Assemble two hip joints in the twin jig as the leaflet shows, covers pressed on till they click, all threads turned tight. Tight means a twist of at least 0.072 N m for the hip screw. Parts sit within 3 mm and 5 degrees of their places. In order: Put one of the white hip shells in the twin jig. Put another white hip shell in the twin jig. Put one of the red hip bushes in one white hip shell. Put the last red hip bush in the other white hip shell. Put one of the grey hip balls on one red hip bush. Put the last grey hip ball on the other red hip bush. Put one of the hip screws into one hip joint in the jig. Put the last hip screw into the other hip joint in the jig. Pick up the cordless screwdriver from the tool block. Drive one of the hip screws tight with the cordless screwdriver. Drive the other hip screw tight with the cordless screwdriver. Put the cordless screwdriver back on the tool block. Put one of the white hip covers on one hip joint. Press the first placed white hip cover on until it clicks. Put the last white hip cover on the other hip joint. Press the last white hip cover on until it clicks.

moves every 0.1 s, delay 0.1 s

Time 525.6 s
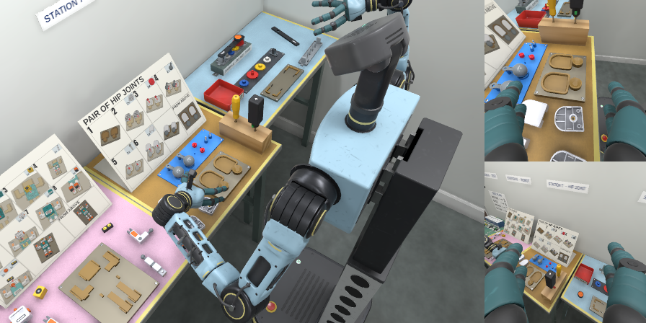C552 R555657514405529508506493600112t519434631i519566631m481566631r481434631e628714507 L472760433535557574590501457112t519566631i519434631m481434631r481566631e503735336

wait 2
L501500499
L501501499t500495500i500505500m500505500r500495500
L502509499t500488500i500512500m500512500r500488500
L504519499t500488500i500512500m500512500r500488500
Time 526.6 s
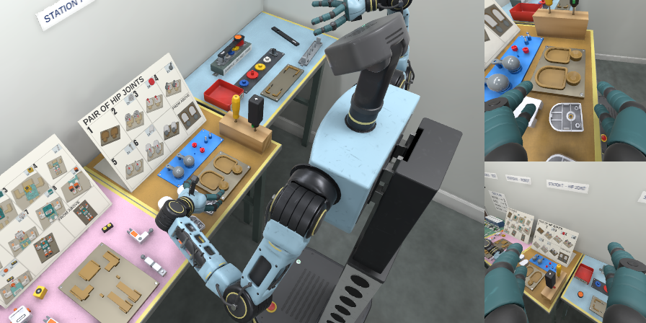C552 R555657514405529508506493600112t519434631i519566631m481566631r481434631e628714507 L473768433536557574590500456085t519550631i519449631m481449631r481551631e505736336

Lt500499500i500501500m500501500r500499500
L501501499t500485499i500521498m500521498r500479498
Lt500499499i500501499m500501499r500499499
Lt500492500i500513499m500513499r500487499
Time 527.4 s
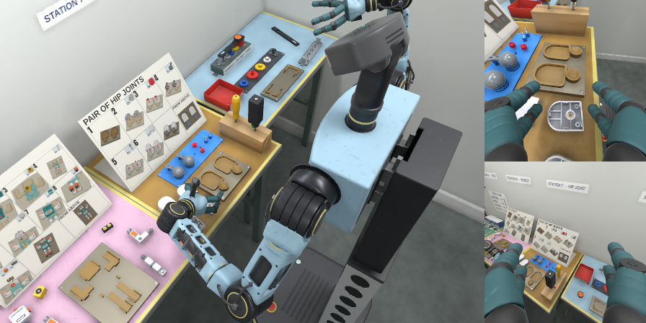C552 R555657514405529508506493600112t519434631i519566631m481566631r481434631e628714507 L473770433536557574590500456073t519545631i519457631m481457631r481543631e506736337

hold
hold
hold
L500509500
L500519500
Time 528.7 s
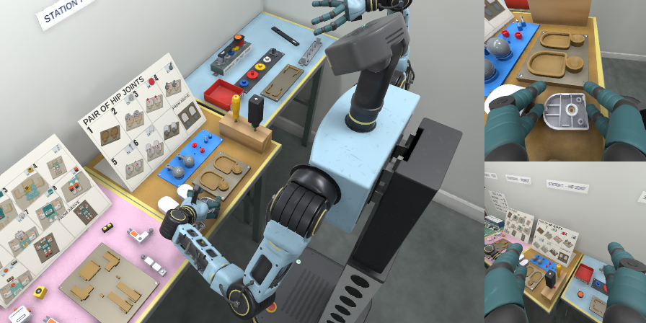C552 R555657514405529508506493600112t519434631i519566631m481566631r481434631e628714507 L473779433536557574590500456047t519531631i519468631m481461631r481538631e507738339

Lt500490497i500518495m500525495r500475495
Li500517496m500525495r500475495
Lr500475495
Li500504499
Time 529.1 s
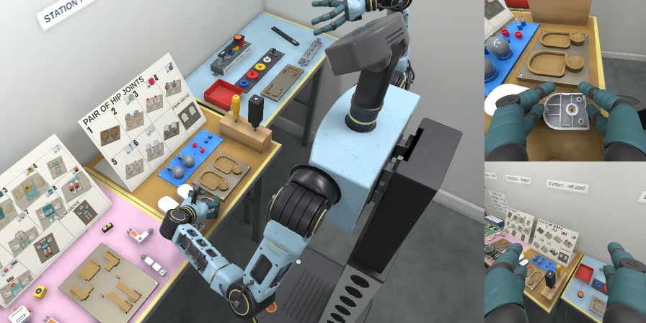C552 R555657514405529508506493600112t519434631i519566631m481566631r481434631e628714507 L473779433536557574590500456025t519523629i519482628m481463631r481537631e507738339

hold
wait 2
L501496499
L501490499
L501482501
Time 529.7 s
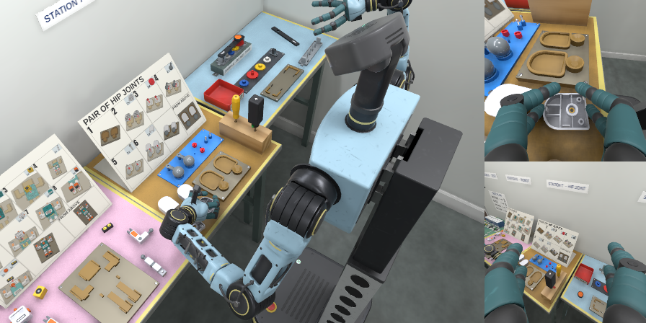C552 R555657514405529508506493600112t519434631i519566631m481566631r481434631e628714507 L473779433536558574590500456018t519521628i519486627m481463631r481537631e507738339

L501476507500502500500
L502476518500504500500
L503482534500506500500
L504488547501508500500
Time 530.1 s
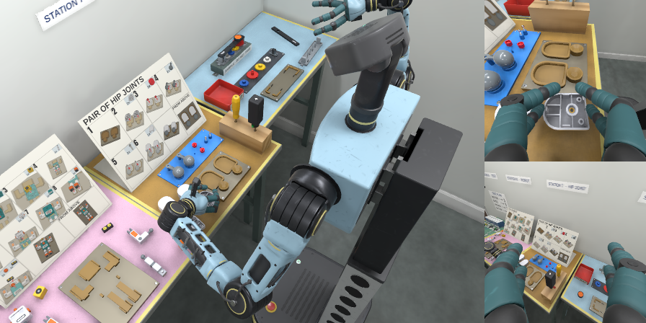C552 R555657513405529508506493600112t519434631i519566631m481566631r481434631e628714507 L474772436537558573589500454018t519521628i519486627m481463631r481537631e505737339

L504492553500508500500
L504494551500507500500
L504495541500506500500
L503497528500504501500
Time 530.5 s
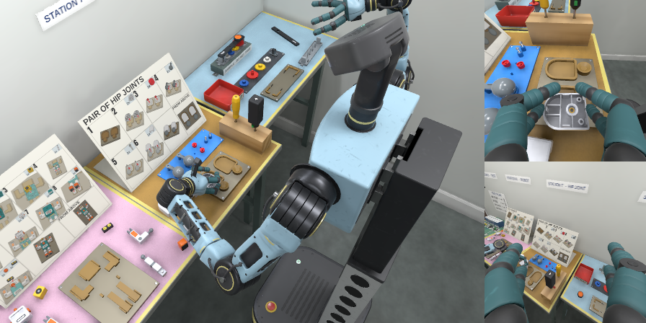C552 R555657514405529508506493600112t519434631i519566631m481566631r481434631e628714507 L475770453544557569585499447018t519521628i519486627m481463631r481537631e499738353

L502497515
hold
hold
hold
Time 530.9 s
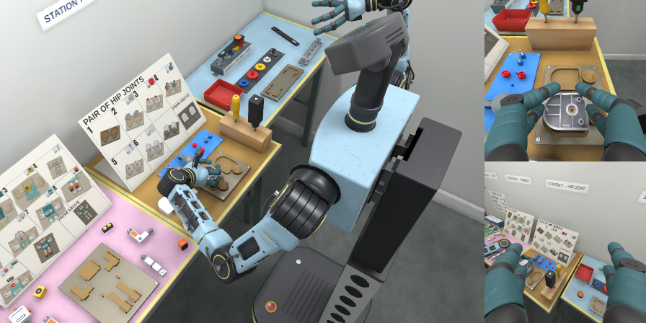C552 R555657514405529508506493600112t519434631i519566631m481566631r481434631e628714507 L476769458545558568583500444018t519521628i519486627m481463631r481537631e497737360

L500504499
L499507499
L499510499500501500500
L500510500
L500510500
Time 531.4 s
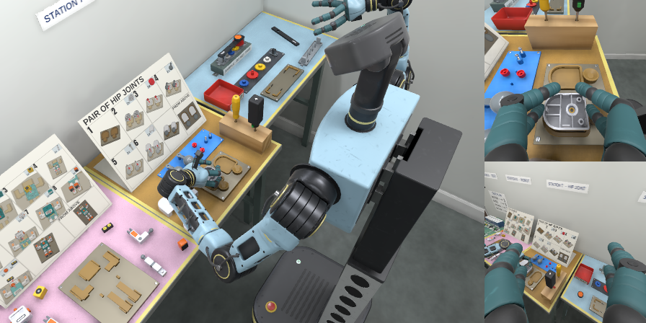C552 R555657514405529508506493600112t519434631i519566631m481566631r481434631e628714507 L475771458546558568583500444018t519521628i519486627m481463631r481537631e497737360

L500508499t500501500
L500505499t500506501i500493502m500517497r500483497
Lt500516503i500480504m500504500r500496500
Lt500521503i500472504m500494500r500506500
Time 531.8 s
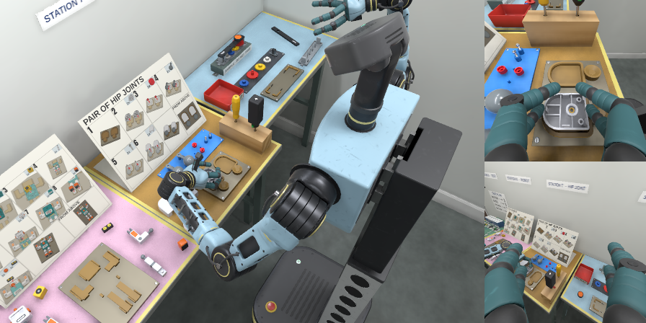C552 R555657514405529508506493600112t519434631i519566631m481566631r481434631e628714507 L475774459546558568583500444021t519522628i519485627m481463631r481537631e497737361

Lt500517502i500476502m500493500r500508500
Lm500494500r500509500
Li500493500r500510500
Lm500499500r500511500
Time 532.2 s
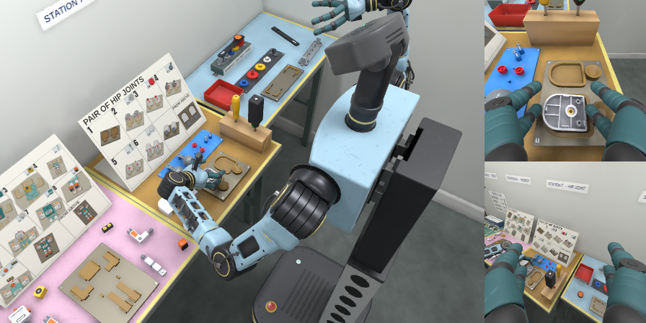C552 R555657514405529508506493600112t519434631i519566631m481566631r481434631e628714507 L475774459546558567583500444068t519543631i519459631m481456631r481538631e497737362

Lr500512500
Lm500501500r500513500
Lr500514500
Lr500515499
Lr500515499
Lr500516499
Lr500517498
L503498497r500518498
L503492497r500519498
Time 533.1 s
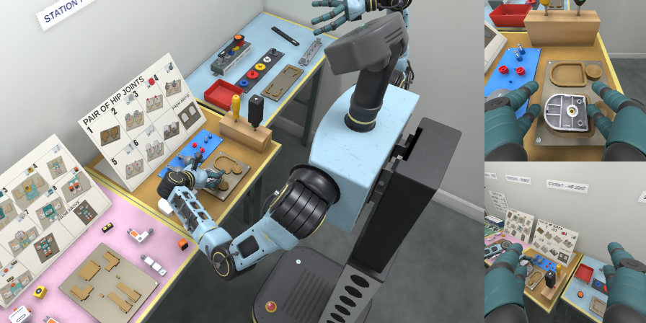C552 R555657514405529508506493600112t519434631i519566631m481566631r481434631e628714507 L475774459546558568583500444071t519544631i519456631m481456631r481539631e497737362

L501487491500501500500r500519498
L496482483501503500500r500498500
L491485468501505500500t500503500i500497500m500498500r500492501
L487492451501506499500r500491501
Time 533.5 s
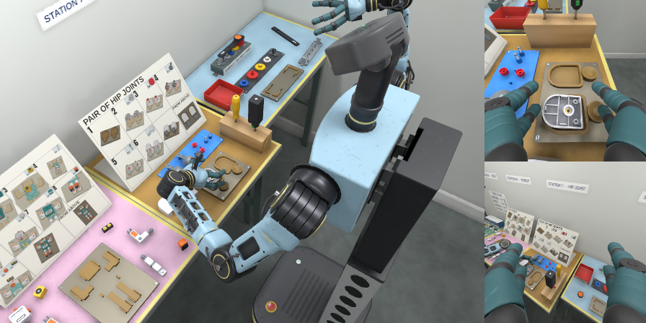C552 R555657514405529508506493600112t519434631i519566631m481566631r481434631e628714507 L475770457546558567582500443071t519544631i519456631m481456631r481556630e496737360

L484498438500507499500r500494501
L482501430500508499500i500499500
L481502428500509500500
L481503429500509500500
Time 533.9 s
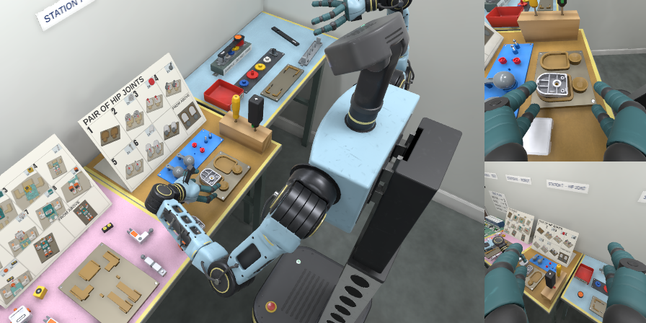C552 R555657514405529508506493600112t519434631i519566631m481566631r481434631e628714507 L470769440551557564578500438077t519546631i519454631m481454631r481547631e495735349

L484503436500508500500
L487502448500507500500
L491501463
L495500479
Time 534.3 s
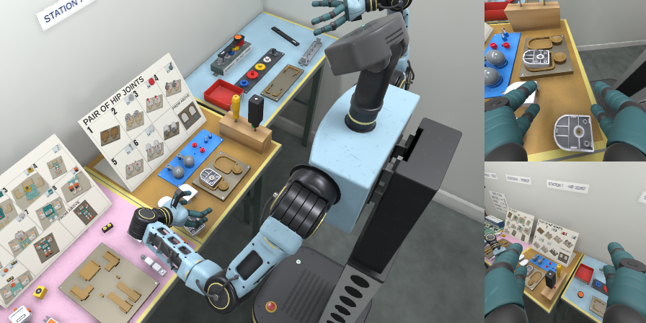C552 R555657513405529508506493600112t519434631i519566631m481566631r481434631e628714507 L465770419556557560573501431077t519546631i519454631m481454631r481546631e494731339

hold
hold
hold
hold
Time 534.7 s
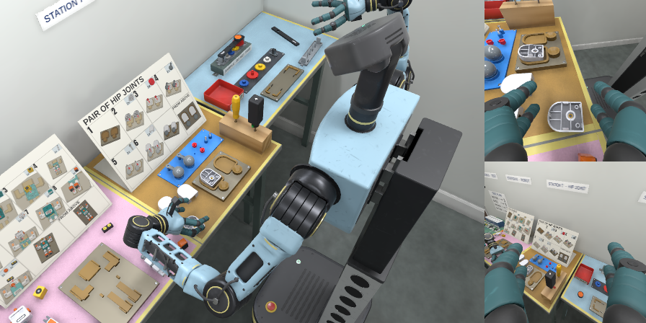C552 R555657514405529508506493600112t519434631i519566631m481566631r481434631e628714507 L463770414557557558571500430077t519546631i519454631m481454631r481546631e494730337

L500510499
L500519498500501500500
L500525499
L501525499t500495500i500505500m500506500r500495500
L501518499t500489500i500512500m500512500r500489500
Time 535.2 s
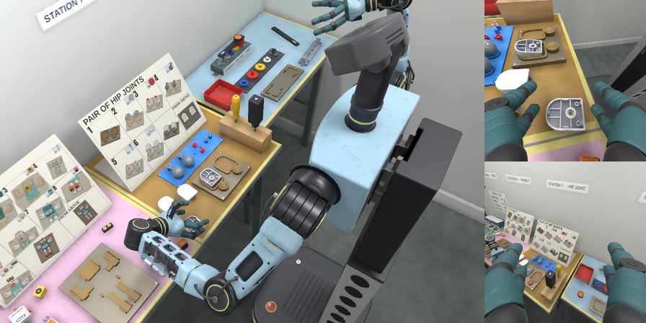C552 R555657513405529508506493600112t519434631i519566631m481566631r481434631e628714507 L463774414558557558571500429077t519546631i519454631m481454631r481546631e493731339

L501512499t500489500m500512500r500489500
Lt500489500i500511500m500512500r500489500
Lt500489500i500511500m500499500r500501500
Lt500498499i500504499m500506499r500494499
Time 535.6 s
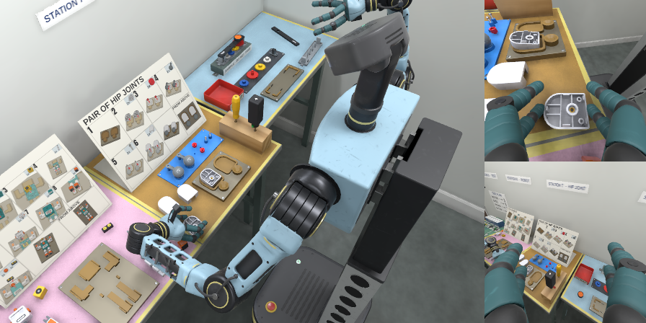C552 R555657513405529508506493600112t519434631i519566631m481566631r481434631e628714507 L463779414558557558570500429054t519535631i519464631m481462631r481539631e494731341

Lt500496499i500510498m500515498r500485498
Lt500492497i500516495m500524495r500476495
Lt500490497i500517495m500525495r500475495
Lt500493498i500512497
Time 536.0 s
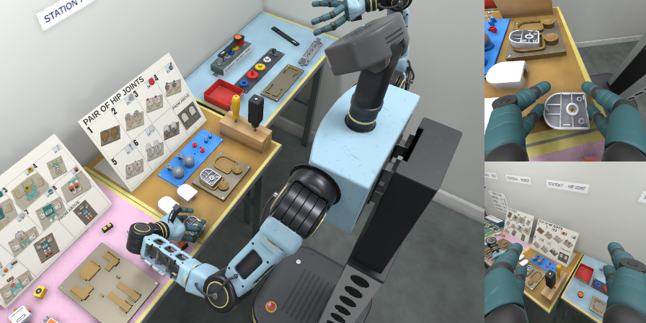C552 R555657514405529508506493600112t519434631i519566631m481566631r481434631e628714507 L463779414558557558570500429036t519528630i519475630m481463631r481538631e494731341

Li500505499
Li500501500
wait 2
L501497499t500501500
L501489499
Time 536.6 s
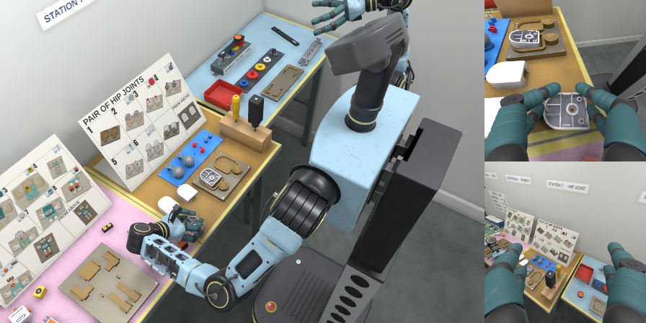C552 R555657514405529508506493600112t519434631i519566631m481566631r481434631e628714507 L463779414558557558570500429018t519521628i519486627m481463631r481538631e494731341

L501479501500499500500
L504468508500498500500
L509464520500497500500
L516471538500496500500
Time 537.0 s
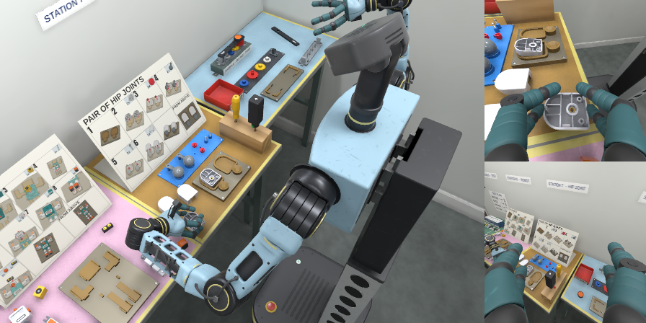C552 R555657513405529508506493600112t519434631i519566631m481566631r481434631e628714507 L464773415557558558571500430019t519522628i519486627m481463631r481538631e494731339

L522483554501495499500
L526492563501495499500
L527496568501495500500
L528498569501495500500
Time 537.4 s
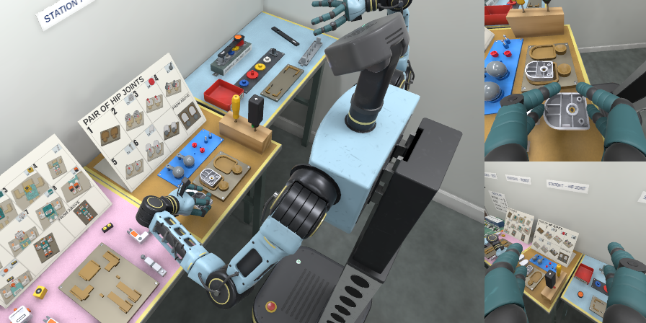C552 R555657514405529508506493600112t519434631i519566631m481566631r481434631e628714507 L470767432555558561575500434019t519522628i519486627m481463631r481538631e495733343

L528498569501494500500
L528498569501494500500
L528499569500494501500
L528500568500494501500
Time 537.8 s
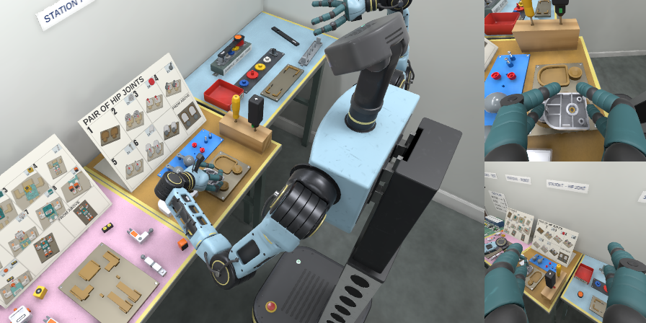C552 R555657514405529508506493600112t519434631i519566631m481566631r481434631e628714507 L479767454551557564578500438019t519522628i519486627m481463631r481538631e496736356

L526503562501494501500
L520511546501495501500
L513517528
L506515513
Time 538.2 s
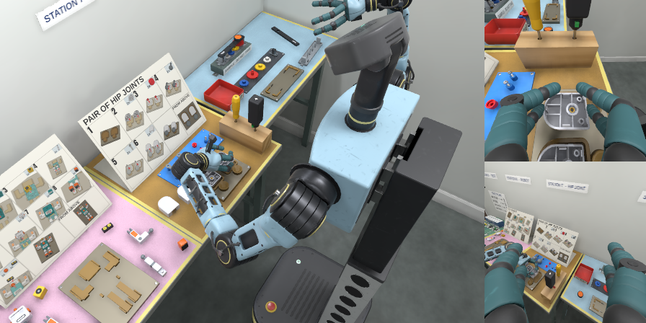C552 R555657514405529508506493600112t519434631i519566631m481566631r481434631e628714507 L486769473547557567582500442019t519522628i519486627m481463631r481538631e499737369

hold
L501503500500499500500
hold
hold
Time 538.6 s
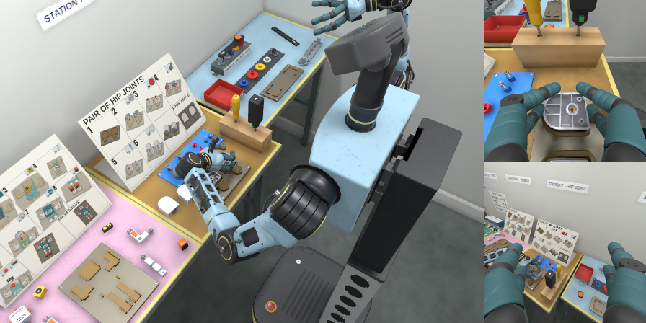C552 R555657514405529508506493600112t519434631i519566631m481566631r481434631e628714507 L487772476546558567582500443019t519522628i519486627m481463631r481538631e500737372

hold
L499502500
L499505500
L499506500
L500506500i500499500
